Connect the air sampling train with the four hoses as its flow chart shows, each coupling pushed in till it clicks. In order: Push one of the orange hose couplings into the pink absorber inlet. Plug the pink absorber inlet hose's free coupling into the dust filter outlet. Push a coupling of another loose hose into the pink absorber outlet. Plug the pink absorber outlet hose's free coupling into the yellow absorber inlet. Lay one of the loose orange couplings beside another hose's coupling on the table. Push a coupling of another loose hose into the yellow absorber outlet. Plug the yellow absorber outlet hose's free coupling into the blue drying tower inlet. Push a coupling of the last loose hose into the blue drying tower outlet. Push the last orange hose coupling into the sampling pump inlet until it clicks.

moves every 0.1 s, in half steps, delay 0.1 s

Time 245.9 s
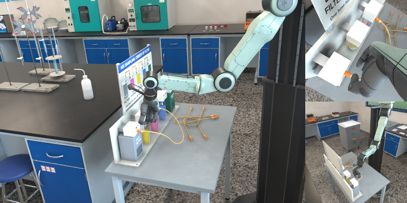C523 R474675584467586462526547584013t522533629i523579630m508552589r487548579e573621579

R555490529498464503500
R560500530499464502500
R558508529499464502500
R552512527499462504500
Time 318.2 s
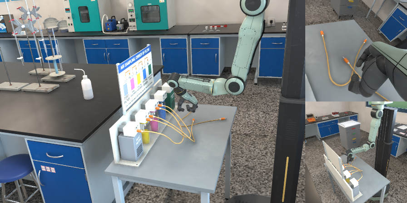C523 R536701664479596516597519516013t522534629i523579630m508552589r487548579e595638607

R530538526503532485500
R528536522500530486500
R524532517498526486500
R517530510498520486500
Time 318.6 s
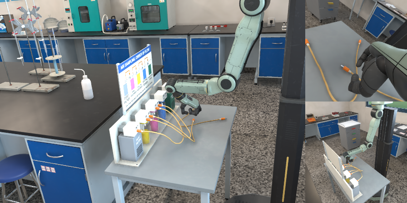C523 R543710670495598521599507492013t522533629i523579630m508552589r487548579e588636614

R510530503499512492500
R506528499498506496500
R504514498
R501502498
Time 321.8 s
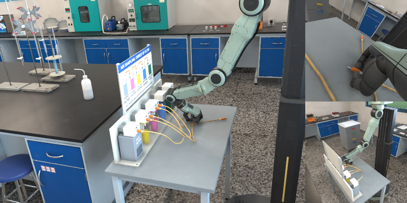C523 R548725675504598522598500482000t522542628i524568630m508553578r487550570e578631622

R500482500
R500462500m500501499r500501499
R502448501499494502500
R503442502500486503500
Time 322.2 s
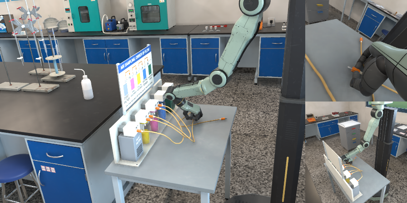C523 R548721675504598521598500482000t522542628i524568630m508554576r487551568e580632620

R503442502502474504500
R504444501504466505500
R506444499504464505500
R506446499503462502500
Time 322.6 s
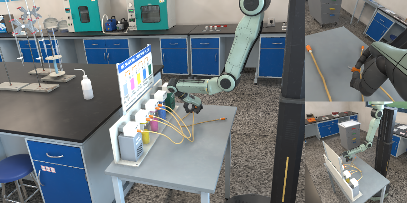C523 R548708676496597522600504500000t522542628i524568630m508554576r487551567e590636613

R502446497502462501500
R502444494500462500500
R499446494501462498500
R495450494501462498500
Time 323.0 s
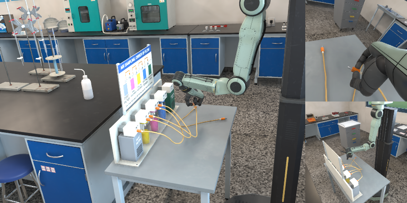C523 R549695675488597521596506529000t522542628i524568630m508554576r487551567e601639606

R489454492500462497500
R482460494500462497500
R477468498500462500500
R471472499500462500500
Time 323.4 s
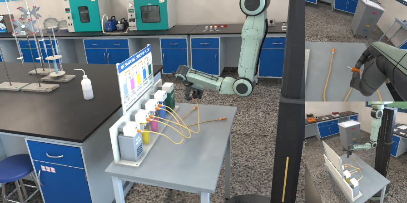C523 R546685673484597516583504555000t522542628i524568630m508554576r487551567e606640602

R466476500500462500500
R460482501500462500500
R450492504501462498500
R441498507501462498500
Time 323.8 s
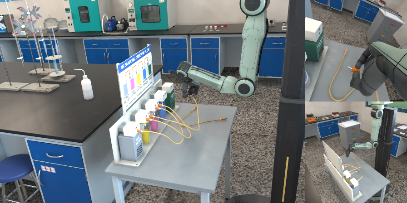C523 R538679673481598511564504577000t522542628i524568630m508554576r487551567e608640601

R431508510500464500500
R424516514500468500500
R428522518500478500500
R438520518500488500500
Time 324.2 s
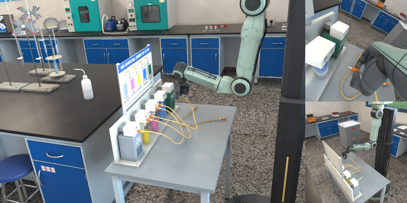C523 R523681675480598505540503591000t522542628i524568630m508554576r487551567e602639604

R454514516
R469506512
R484502506
hold
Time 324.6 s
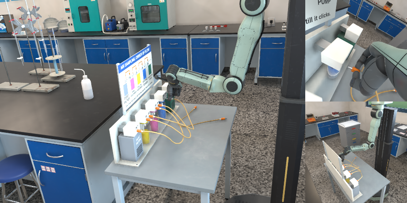C523 R513684678480598504536503593000t522542628i524568630m508554576r487551567e594638608

hold
hold
hold
R499500502
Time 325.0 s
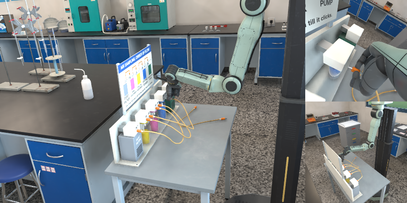C523 R512684678480598504536503593000t522542628i524568630m508554576r487551567e593638608

R495500504499502502500
R491500506
R491500506502502501500
R489500505t504521489i505479486
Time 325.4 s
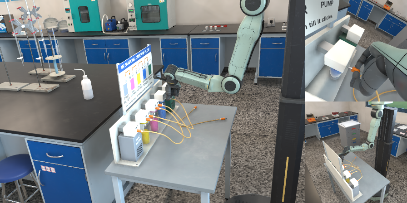C523 R511684679479598504537504593000t522542628i524568630m508554576r487551567e592637609

R489500505
R489498505
hold
R494500501
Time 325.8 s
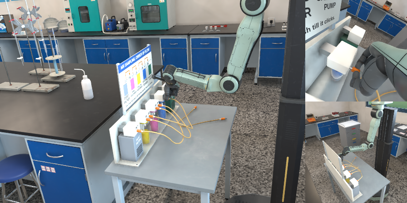C523 R509684680479598505537503593000t522542628i524568630m508554576r487551567e590637610

hold
hold
hold
hold
R490500500
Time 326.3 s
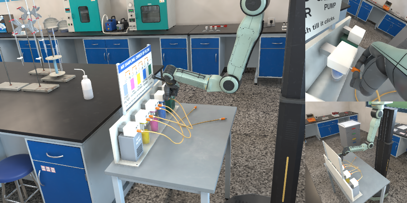C523 R509684680479598505537503593000t522542628i524568630m508554576r487551567e590637610

R484500501
R480498503493500503500
R478498504487498505500
R477498505483498507500
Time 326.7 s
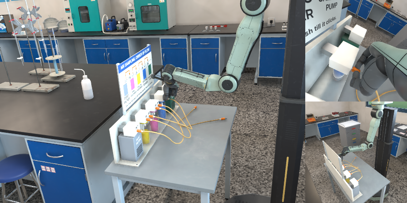C523 R507685680478598502538507592000t522543628i524568630m508554576r487551567e589636611

R474498506479498509500
R475498507477498508500
R480498503480498508500
R489498502488498506500
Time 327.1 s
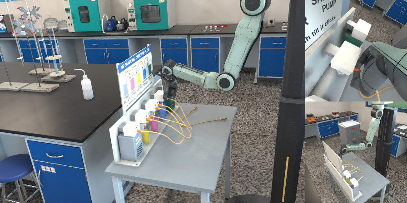C523 R506685681472595486537524590000t521543628i524569630m508554576r487551567e587635614

R496498499
R500498500t504521488i505479486
R500498500
R501498498
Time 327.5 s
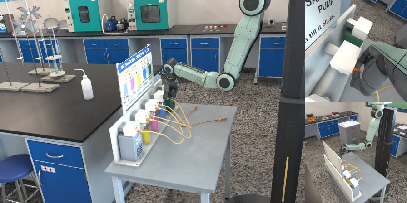C523 R506685680470594483536527589000t522543628i524569630m508554576r487551567e588635615

hold
hold
Rt502516491i503484490
Rt501506497i501494497
Rt500499500i499500500
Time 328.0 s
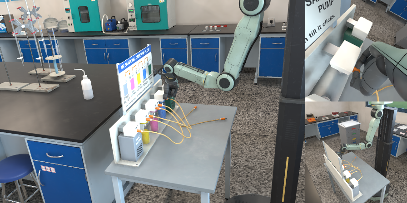C523 R506685680471594483536527589000t522543628i525569631m508554576r487551567e588635615

R497500500i498500500
Rt500499500i499500500
Rt500499500i500500499
Rt500497500i500503500
Rt500493501i499508499m500499504r500499503
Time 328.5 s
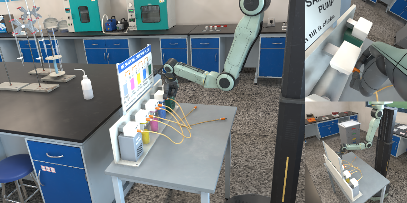C523 R506684681471594483535527589003t522540628i524571631m508554576r487551567e588635615

Rt500491500i499510499m500498508r500497507
Rt500495501i499506500m500498509r500497508
Rt500499500i500501500m500500507r500499507
Rt500501500m500500505r500500505
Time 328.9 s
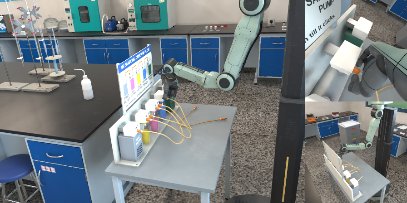C523 R506685680471594483535527589015t522532628i523580630m508552584r487548574e588635615

Ri500499500m500500504
Rr500500502
hold
R502496501
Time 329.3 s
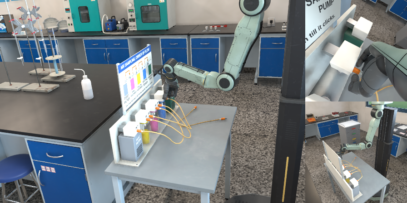C523 R506684680471594483535527589013t522533628i523579630m508552589r487548579e588635615

R510478503
R521458505500502500500
R540448509501508498500
R560450513502516497500
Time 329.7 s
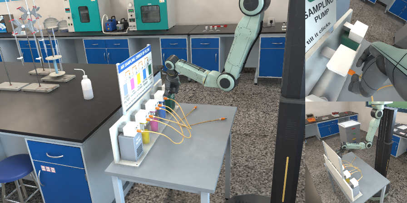C523 R510678682470594484537527589013t522533628i523579630m508552589r487548580e589636615

R579462517503526495500
R592476519503534492500
R593492517503536492500
R592506516503536492500
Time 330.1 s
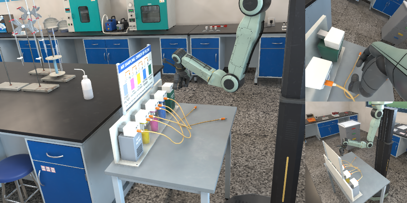C523 R528670686471595493556523580013t522533628i523579630m508552589r487548580e594637613

R591516513504538491500
R590522512504538491500
R589526509505536489500
R589528509505536489500
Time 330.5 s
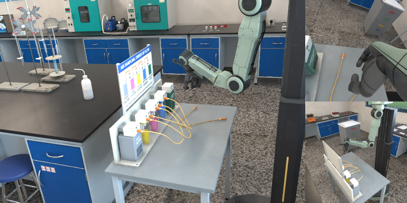C523 R548674690476597503577517562013t522533628i523579630m508552589r487548580e600638610

R589530509505538489500
R590530508505538489500
R590530505505536489500
R588530504507536490500
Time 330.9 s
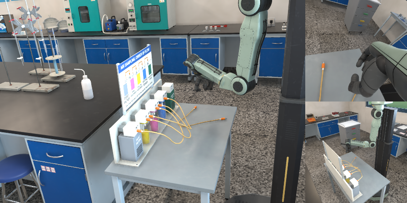C523 R568680692485598512592509538013t522533628i523579630m508552589r487548580e606639607

R588530504507538490500
R589528502505538489500
R588528501506536487500
R588528501508536489500
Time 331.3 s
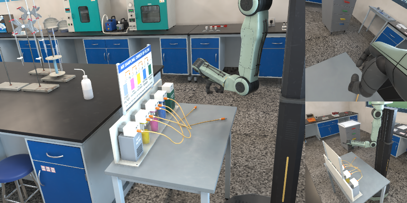C523 R588687693496598520599502511013t522533628i523579630m508552589r487548580e609640604

R589526499508536489500
R586526497508536489500
R578522497508532489500
R568518497507528490500
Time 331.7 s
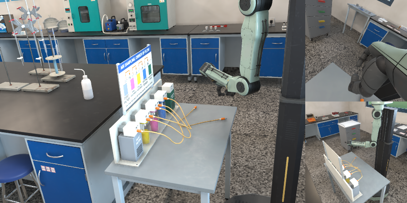C523 R608692693509596525599495484013t522533628i523579630m508552589r487548580e611640603

R556516498507522493500
R540512499506516495500
R521506498502510497500
hold
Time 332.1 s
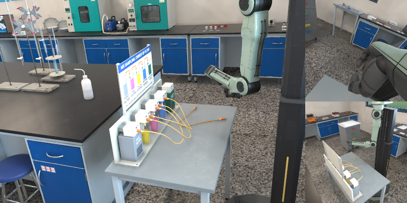C523 R620695693517595527595492469013t522533628i523579630m508552589r487548580e611640603

R500500500
hold
B501500501
B508500508
B521500522
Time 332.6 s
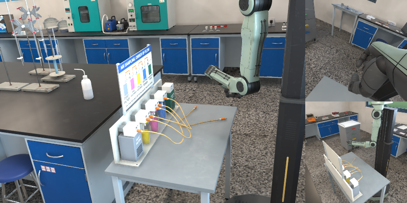C523 R620695693518595527595491468013t522533628i523579630m508552589r487548580e611640604

B534501535
B542502543
B543502543
B537501536
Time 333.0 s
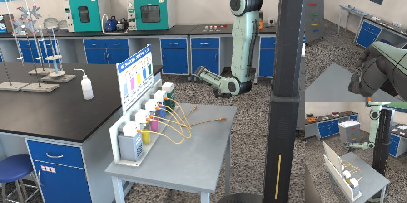C523 R597695697515595529597492478013t522533628i523579630m508552589r487548580e597640607

R505498496 B525501524
B511500511
hold
hold
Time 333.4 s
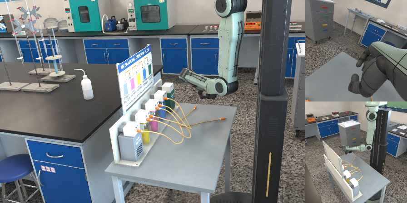C523 R577695698513594530598491485013t522533628i523579630m508552589r487548580e585640608

hold
hold
R497500500
hold
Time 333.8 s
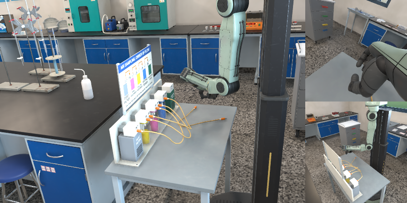C523 R578695698513595530599491485013t522533628i523579630m508552589r487548580e585640608

hold
R487506515499502504500
R468514534499502512500
R456520548498504516500
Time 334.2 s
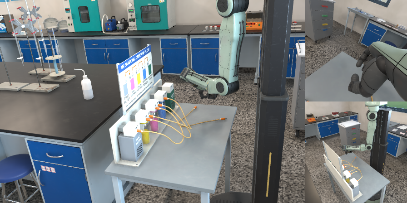C523 R577696699512595530599493485013t522533628i523579630m508552589r487548580e584640610

R449524555497504518500
R443532563498504520500
R442542562499504522500
R451550551499504519500
